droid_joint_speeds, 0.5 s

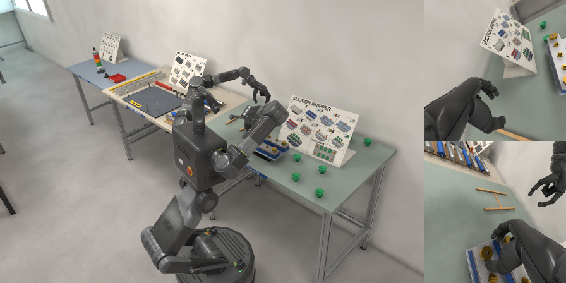R joints 130 5 -117 106 85 -36 57, 417 125 951, 0 -1 -100, 63 78 0, 44, tips 12 13 125, 24 72 126, 7 73 125, -10 41 66, -21 39 59. L joints 123 43 -112 67 126 -61 -28, 621 260 1043, 0 -1 -100, -70 71 -1, 47, tips 15 -16 124, 24 -77 125, 6 -77 125, -10 -41 66, -22 -40 59. Torso joints 226. Base. Camera -577 -1288 2066, 39 74 -55, 85 -52 -11

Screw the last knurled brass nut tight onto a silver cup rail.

[0.00, 0.00, 0.01, 0.03, -0.02, 0.00, 0.05, 0.71, 0.007, 0.017, -0.001, 0.000, 0.000, 0.000, 0.000, 0.000, 0.000, 0.000, 0.000, 0.000, 0.000, 0.000, 0.000, 0.00, 0.00, 0.00, 0.00, 0.00, 0.00, 0.00, 0.51, 0.000, 0.000, 0.000, 0.000, 0.000, 0.000, 0.000, 0.000, 0.000, 0.000, 0.000, 0.000, 0.000, 0.000, 0.000, 0.000, 0.000, 0.000, 0.000]
